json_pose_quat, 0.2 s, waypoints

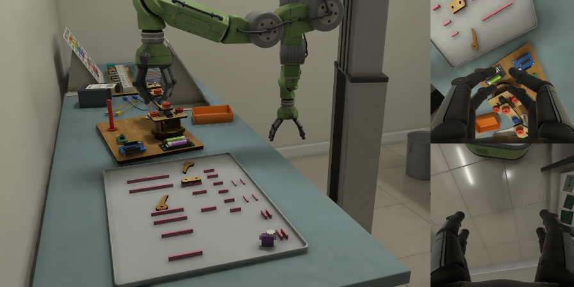R 71 -458 598, 0 0 -100, 99 13 0, 126, tips 18 -74 147, 18 74 147, -18 74 147, -18 -74 147. L 501 318 1000, 3 1 -100, 99 -12 3, 20, tips 19 18 146, 18 -18 146, -18 -17 146, -18 17 146. Base. Camera 246 1480 1314, 8 -93 -36, -100 -7 -3
{"right": {"position": [0.071, -0.458, 0.598], "rotation": [0.001, -0.659, -0.752, -0.001], "gripper": 0.126, "thumb": [0.018, -0.074, 0.147], "index": [0.018, 0.074, 0.147], "middle": [-0.018, 0.074, 0.147], "ring": [-0.018, -0.074, 0.147]}, "left": {"position": [0.501, 0.318, 1.000], "rotation": [0.007, 0.749, 0.662, 0.016], "gripper": 0.020, "thumb": [0.019, 0.018, 0.146], "index": [0.018, -0.018, 0.146], "middle": [-0.018, -0.017, 0.146], "ring": [-0.018, 0.017, 0.146]}, "base": [0.000, 0.000, 0.000]}

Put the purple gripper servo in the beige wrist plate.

{"left": {"position": [0.495, 0.352, 1.001], "rotation": [0.016, 0.642, 0.766, 0.022], "middle": [-0.018, -0.017, 0.147], "ring": [-0.018, 0.017, 0.147]}}
